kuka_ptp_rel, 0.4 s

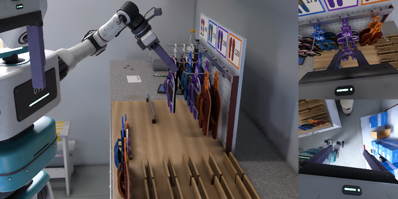R joints -2 140 39 86 -35 115 -151, 311 -312 1345, 0 0 -100, 0 -100 0, 128. L joints 136 88 -98 123 -101 98 51, 427 458 1196, 59 24 -77, 38 -93 0, 49. Torso joints 392. Base. Camera 702 -836 1572, -25 90 -36, 96 28 1

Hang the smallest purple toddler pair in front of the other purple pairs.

R: PTP_REL {A1 0.07, A2 -0.04, A3 0.00, A4 0.05, A5 0.01, A6 0.02, A7 0.02}
L: PTP_REL {A1 -3.94, A2 -3.34, A3 -1.45, A4 -7.21, A5 -2.68, A6 -5.56, A7 -2.73}
L: GRIP(44.5)
